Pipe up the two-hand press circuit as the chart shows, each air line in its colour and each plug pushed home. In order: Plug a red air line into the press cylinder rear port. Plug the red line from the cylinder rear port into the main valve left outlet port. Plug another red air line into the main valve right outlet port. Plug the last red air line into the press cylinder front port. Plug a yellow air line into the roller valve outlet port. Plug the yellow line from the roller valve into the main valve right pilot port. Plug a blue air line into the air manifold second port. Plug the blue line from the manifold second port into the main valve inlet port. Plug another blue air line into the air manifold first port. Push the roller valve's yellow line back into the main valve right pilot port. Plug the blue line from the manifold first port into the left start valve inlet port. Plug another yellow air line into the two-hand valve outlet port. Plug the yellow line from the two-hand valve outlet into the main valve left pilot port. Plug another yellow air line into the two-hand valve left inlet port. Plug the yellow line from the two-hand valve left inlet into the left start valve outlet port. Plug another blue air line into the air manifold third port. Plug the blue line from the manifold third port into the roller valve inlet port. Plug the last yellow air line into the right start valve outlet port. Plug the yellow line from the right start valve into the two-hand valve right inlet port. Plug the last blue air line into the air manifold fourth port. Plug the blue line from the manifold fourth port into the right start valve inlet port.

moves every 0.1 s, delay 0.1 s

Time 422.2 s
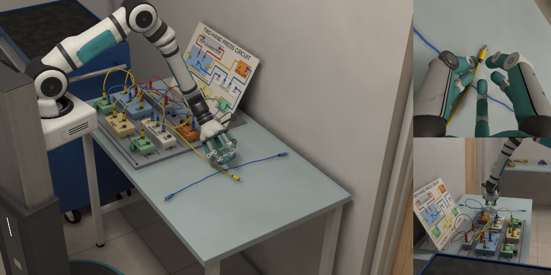C534 R521824697548570447415522452029t500477647i521493647m513518646r487518646l479493646e448691708

R508514485500503500500
R508513486501503500500
R506513489
R504512492500501500500
R503509495
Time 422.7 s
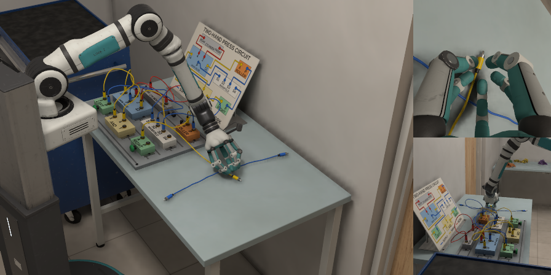C534 R525832690545571445413522457029t500477647i521493647m513518646r487518646l479493646e452699705

R502506497
R500503498
Rr498501501l497500501
Rr497502502
Rl496500502
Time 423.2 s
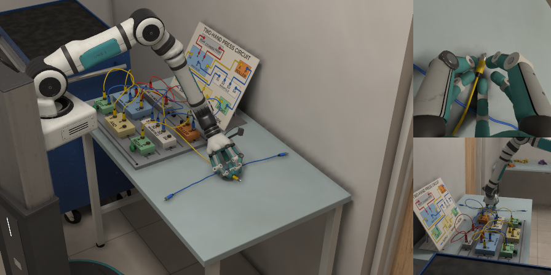C534 R526834690544571445412522457027t500477647i521493647m513518646r489517645l481493645e453700705

Rt500502500i498501500m499499500r498500502l498501502
R499502499t500506500i495502500m497496500r500497501l502502501
R498503500t500509500i492503500m495493500r502495501l505503501
R498503500t500511500i492502500m494491500r502495501l508504501
R498502500t500506500m497496500l503502501
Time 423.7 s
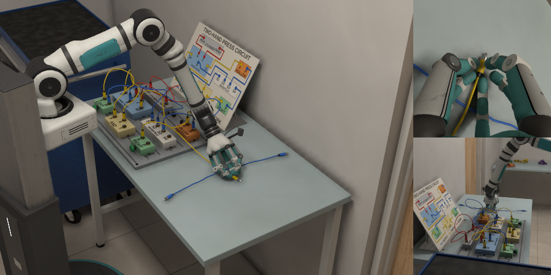C534 R525835690544571445412522457016t500484647i516495647m510514647r492513646l486494646e453701705

R498502501t500504500i495502500m497496500r501496501l498501501
R498502501t500504498i495502498m497496498r500496499l503502498
R498503501t500507496i491503495m494492495r503492496l507504496
Rt500507496l508504496
R498502500i492503495
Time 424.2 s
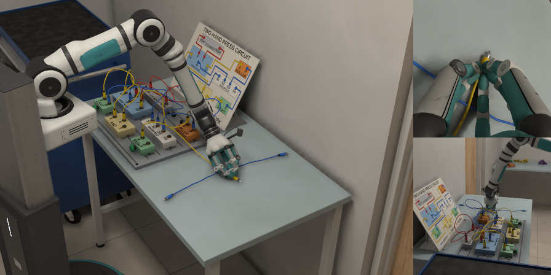C534 R525836690545571445412522457006t500489647i510496646m508509647r496510646l491495645e453701706

Rm494494496l506504497
Rt500501500i500500501m498500500r497500501l497501501
R498501499t500503499i496501498m497497498r500496499l502502499
R498496499t500506497i493503496m494494496r502493497l505504497
R498488500i491503495m494493495l506504497
R499473500t500501500i499501500m498499500r499498501l501502501
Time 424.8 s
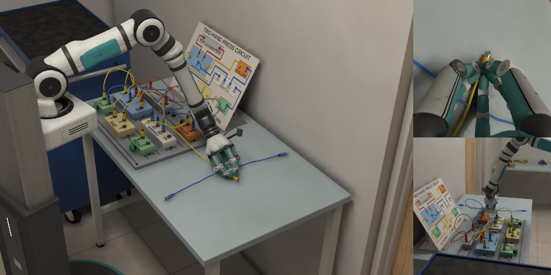C534 R525835690544571445412522457006t500489647i510496646m507509647r495510646l489495646e452699705

R499464499r499498500
R499475499t500501500r499497500
R499491499l503502499
Rr500495498
Rl504503498
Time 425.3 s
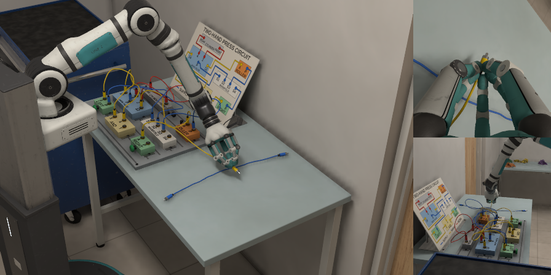C534 R525824690545571445412522457008t500488648i511496647m507510648r493511648l488496648e449691704

Rr501494497
Rl504503497
Rr501493497
Rl504503497
Rr501493497l505503497
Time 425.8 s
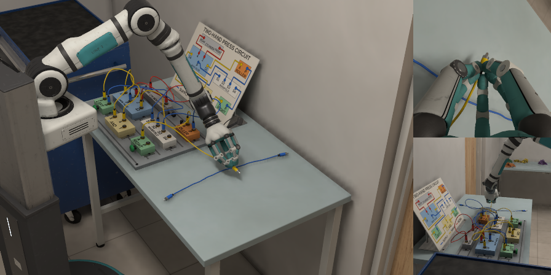C534 R525824690544571445412522457008t500488648i511496647m507509648r494510648l489496648e449691704

Rr501492496l505504497
R498498501
R492487508502500498500l506504497
R484473517505502495500r501492496l506505496
R477461524510507489500
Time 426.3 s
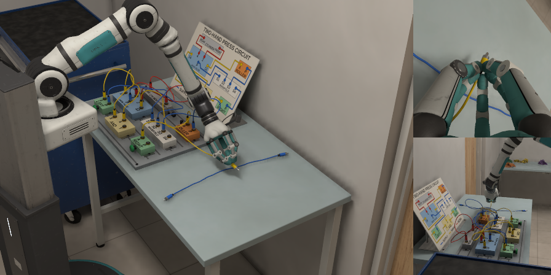C534 R521818694546571447413526459007t500488648i511496647m507509648r494510647l489496647e445686705

R473456528516512485500r501491496
R473454530520516482500l506505496
R473454530523519481500
R470458529524519482500r501491495
R466463528525519484500l507506496
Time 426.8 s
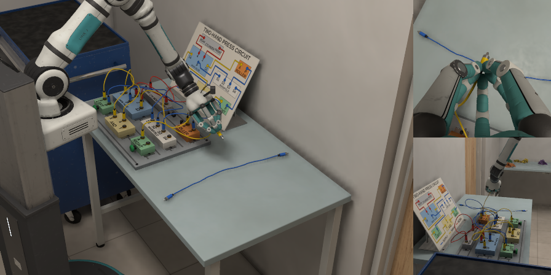C534 R506794711557572459422563502007t500488648i511496647m507509648r494509647l489496647e425664705

R458472527526519485500
R451481525527519487500r500490495
R447490523527519490500
R445496521526520492500l507506495
R445500520526519494500
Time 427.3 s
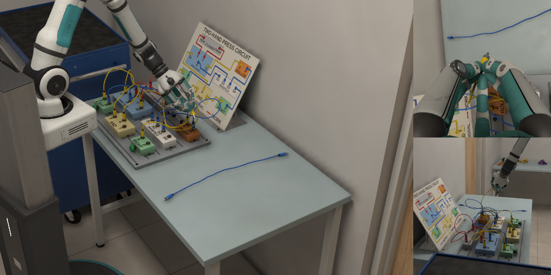C534 R480785726562574474449563559007t500488648i511496647m508509648r494509647l490496647e404652703

R445500520527519495500
R446500523527518496500l507507495
R448500527527517497500r500490496
R453500534529518498500l508507495
R457501541530518500500
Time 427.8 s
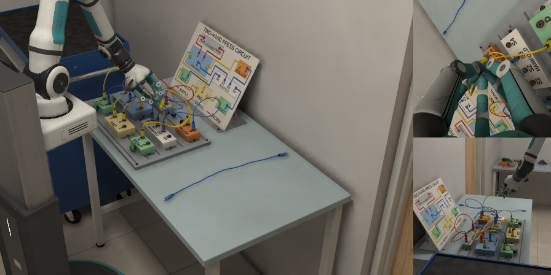C534 R451785741563577493481525595007t500488648i511496647m508509648r494509646l490496647e390647701

R460505546529518502500r500490496
R462510545527518503500
R462524530521518505500l508508495
R461537513514518507500
R465541499509516506500l509508494
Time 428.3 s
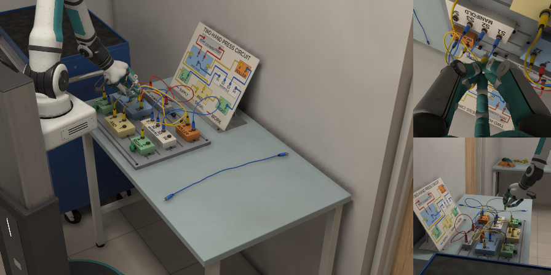C534 R429795760558581505516483597007t500488648i511496647m508509648r494509647l489496647e384652714

R471538491505513504500r499490495
R477531489501506503500
R483524491498500502500r499489495
R490513494497499502500
R497504497
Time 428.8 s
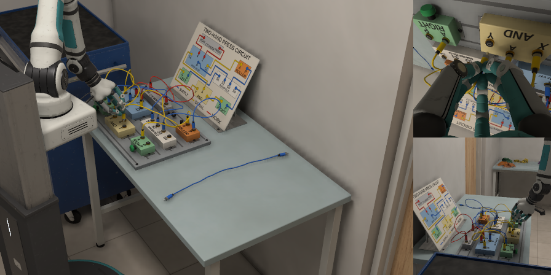C534 R417811756555583500527482595007t500488648i511496647m508509648r494509646l490496647e381661727

Rl509509493
hold
hold
Rl510509493
R500501499501500499500
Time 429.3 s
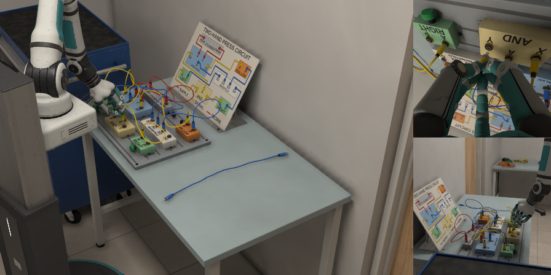C534 R417811756555584500527483595007t500488648i511496647m508509648r494509646l490496647e381661727

R499506498501499497500
R501509498501499496500
R505508500500500498500r498489496
R505506500
R502505499
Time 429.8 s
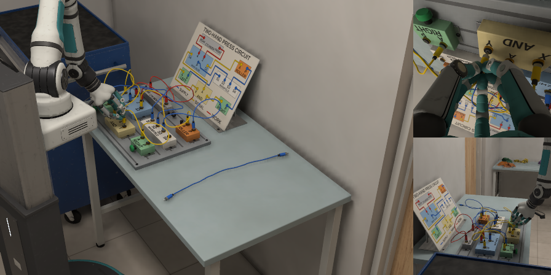C534 R419815756558581500526481595007t500488648i511496647m508509648r494508647l490496647e381665732

R499503498
hold
Rl511509492
hold
hold
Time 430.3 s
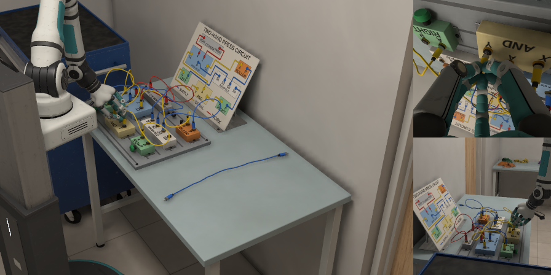C534 R419815756558581500526481595007t500488648i511496647m508509648r494509647l489496647e381665733

R500501498500500507500
R501500498500500513500
R502500497500500516500l512510492
R501501498500500515500
R500504499500500509500r499488495
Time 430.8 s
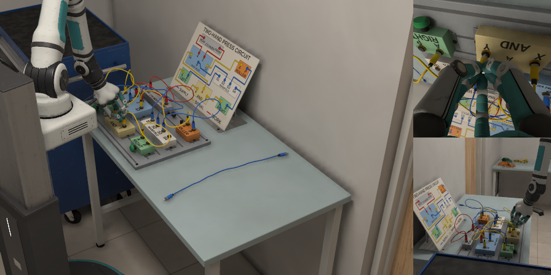C534 R418815756541591500529487595007t500488648i511496647m507509648r494509647l489496647e387661726

R500507499500500504500l512510491
R500509498
R500509498
R500508498
R500510498
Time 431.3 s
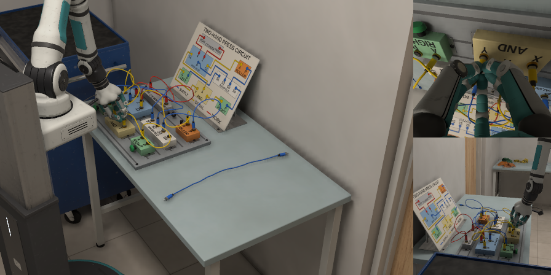C534 R418817756539592501530487595007t500488648i511496647m507509648r494509647l489496646e388661727

Rl513510492
R501508498
R501504499l514511492
R501500499
R501498499
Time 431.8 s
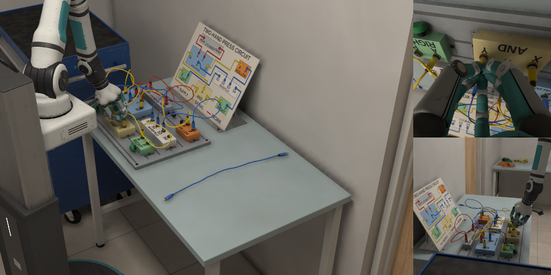C534 R418816756539592500530487595007t500488648i511496647m507510648r494509647l490497647e388661727

R501497499
R501497500l513510491
hold
hold
Rr498487494l512510490
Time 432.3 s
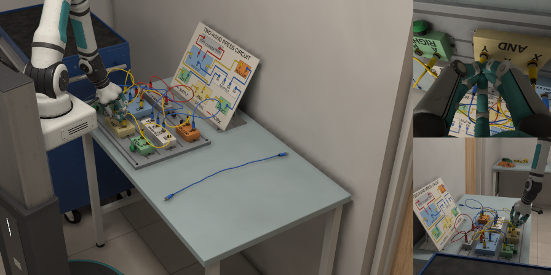C534 R418816756538593500530488595007t500488648i511496648m508510648r495509647l491497647e388660726

hold
hold
R500500498t500499499i501500499m500501499r496489495l510509491
R500501498t500496499i504499499m502504499r493493495l506508491
Rt500492499i507498499m504506499r490497495l501507492
Rt500491499i509497499m505508499r487501495l497505492
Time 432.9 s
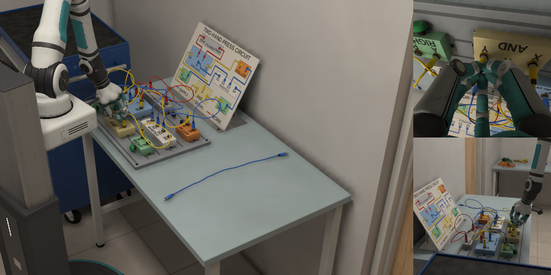C534 R419816756538593500530488595010t500486647i513496647m509511647r494509646l489497646e388661726

R499499499t500493500i507498500r487502497l496505494
Rr489503498l496504495
R498497499i502499501r491504501l497504497
R497497498r493504502l498503499
R497498499r496503503l498502501
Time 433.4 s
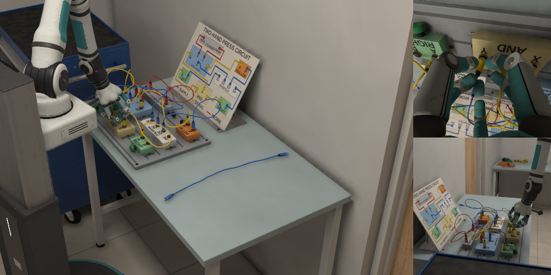C534 R418817756537593500530488595029t500478647i521493646m513518646r482514642l482497641e388661727

R497499499r499503503l498500502
Rr501502503l498499503
Rr506501502l498498504
Rr506501501l499497504
Rr505500500l499497503
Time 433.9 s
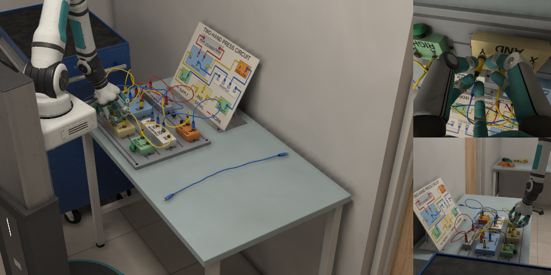C534 R417816756538593500530488595031t500478647i521493647m513518646r483518646l479497645e387661727

Rr503500500l500497501
R501499499t500496500i503499500m502503500r500502500l497497500
R504499499t500493500i506498500m503505500r497505500l494497500
R505499498t500494500
R503499498m502503500
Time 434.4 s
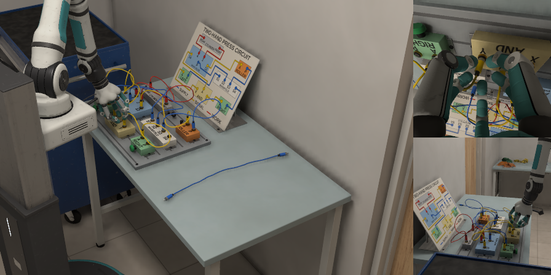C534 R418816756538593500530488595036t500473647i524492647m515521646r485521646l475492646e388661726

hold
hold
hold
hold
R506482501504501499500t500504500i496501500m499498500r502498500l503501500
R511464503507502498500t500505500i495502500m498496500r503496500l505501500
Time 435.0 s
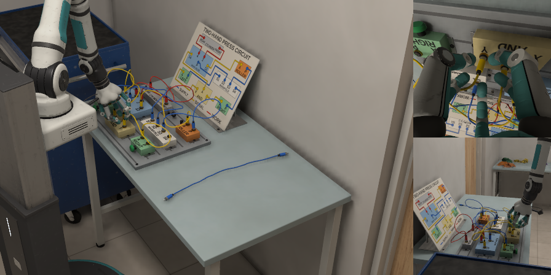C534 R419813757538592502530485594041t500472647i527491647m516523646r483523646l473491647e388659724

R515451502506498495500t500505500i495502500
R518446501503493492500t500503500m497496500r503496500l504501500
R525450490496492491500t500505498i492503497m496495497r504495497l507502497
R533460476489493492500t500501500i499500500m499500500r500499500l501500500
R538476463481494495500m500500501r500500501l501500500
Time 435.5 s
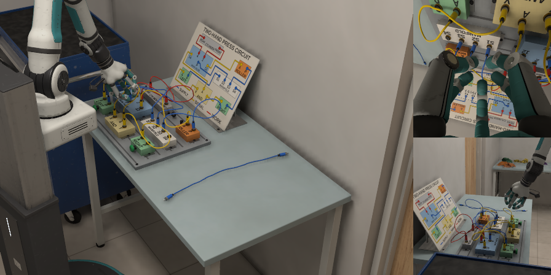C534 R432787753549587505518484597026t500479646i519494646m512517645r488517645l480493645e385646699

R539490454475495498500
R539498451472496502500m500500501r500500501
R539501449472497507500
R539501449473499512500
R539501449475500516500
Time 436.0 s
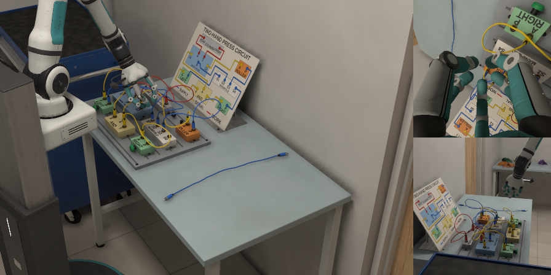C534 R453785726541585467509532594029t500478647i521493647m513518647r487518647l479493646e395648699

R538503449478501521500
R537507449482502525500
R535516450486503529500
R531525450490503532500
R525534453495502533500
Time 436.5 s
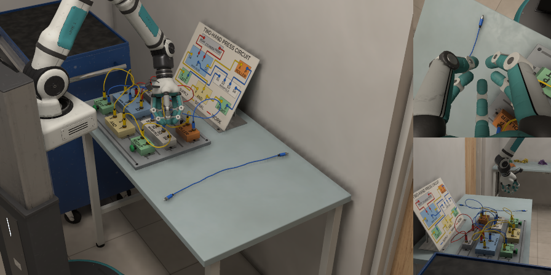C534 R471791699497581441487558580029t500478647i521493647m513518647r487518647l479493646e421660702

R520540457500502533500
R517543458506502531500
R517544458511503529500
R515540461512504523500
R512535466512504517500
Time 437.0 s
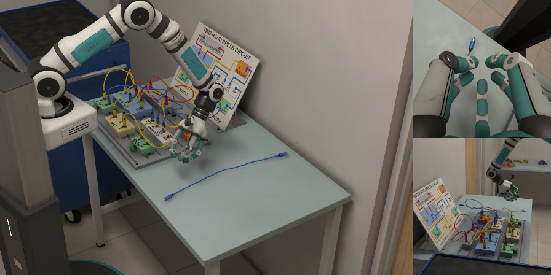C534 R480814676449572453464532588029t500478647i521493647m513518647r487518647l479493646e452688691

R509528473509504509500
R507521480504504503500
R503511489
R500503497
hold
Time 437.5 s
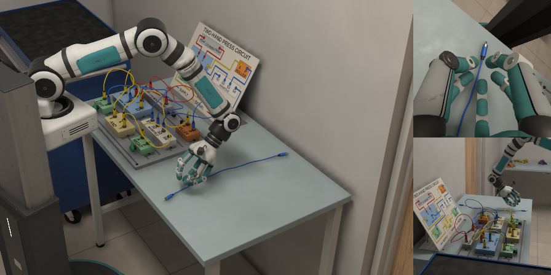C534 R483824667441571462466521592029t500478647i521493647m513518647r487518647l479493646e458699683

R499499500500500500500
hold
R498500499
R491504498500495500500
R482510496500488499500
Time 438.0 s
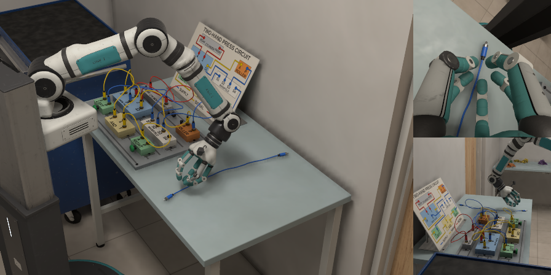C534 R482825667441571460464521591029t500478647i521493647m513518647r487518647l479493646e458699683

R478513495500485499500
R478513495500486500500
R483513494499491500500
R490513494
R495511495
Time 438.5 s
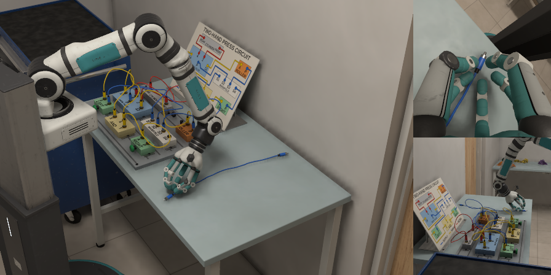C534 R473833664451570449447522582029t500478647i521493647m513518647r487518647l479493646e457698687

R497507497
Rl499500501
R498502499
Rr496502501l496501502
Rr495503502l495501502
Rt500502500i498501500m499498500r497501502l497502502
R499502499t500505500i495502500m497495500r500497502l501502502
R499503500t500508500i492503500m495493500r502494501l505503501
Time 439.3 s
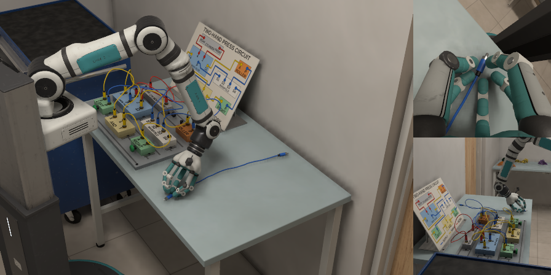C534 R473834663451571449447522582025t500478647i521493647m513518647r490516646l482493646e458699687

R500503500t500510500i494502500m496495500r502494501l507504501
R500502500t500505500i494502500m496495500l503503501
R500502500t500503499i496501499m497497499
R500502501t500506496i490503495m493491495r503492496l507504496
R500503501t500507497i491503495
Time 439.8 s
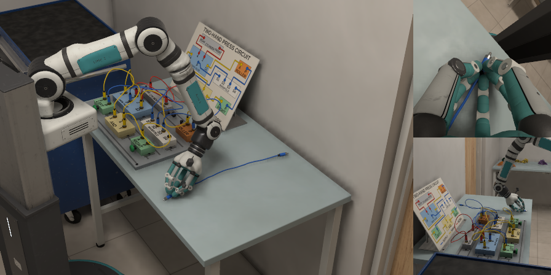C534 R473835663451571449447522582010t500487647i512496647m509511648r495511646l490494646e458701687

R500503501
hold
Rt500506497
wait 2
R499496500
R499489500
